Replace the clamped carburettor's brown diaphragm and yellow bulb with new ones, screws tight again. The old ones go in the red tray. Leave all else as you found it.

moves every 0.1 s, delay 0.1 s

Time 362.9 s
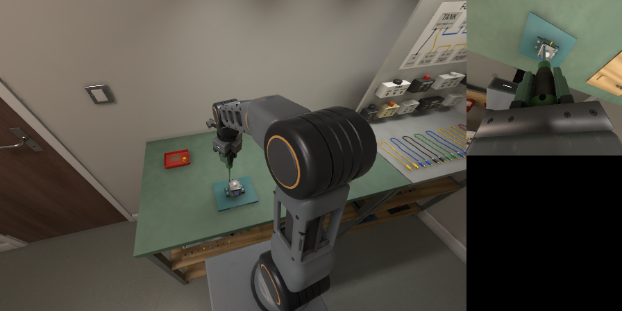C547 R495622361500600500572500569032e523539289 E485547

R501504500500560500500
R501504500500560500500
R501504500499561500500
R501504500500561500500
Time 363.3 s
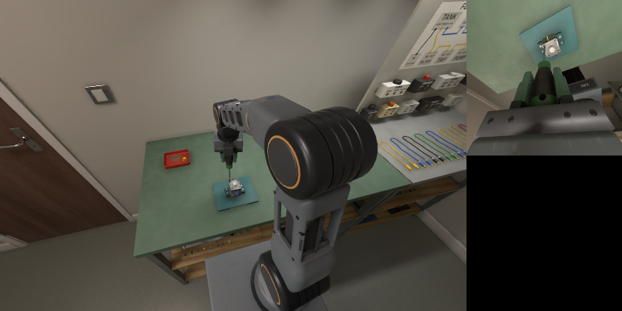C547 R495622361500600501599500488032e523539289 E485547

R501504499500560500500
R501504499500560500500
R501504499500561500500
R500504499500561500500
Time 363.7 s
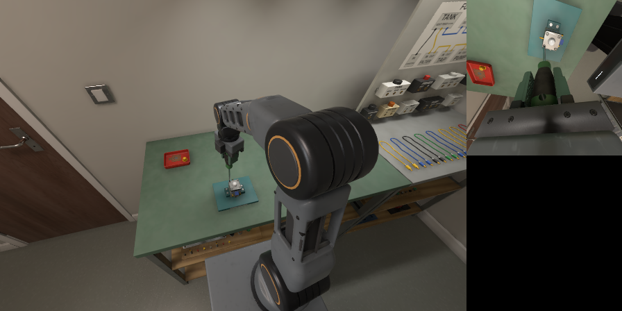C547 R496622361500600500553500415032e523539289 E485547

R500503499500556500500
R500501499500536500500
R500498500500510500500
R500497500500478500500
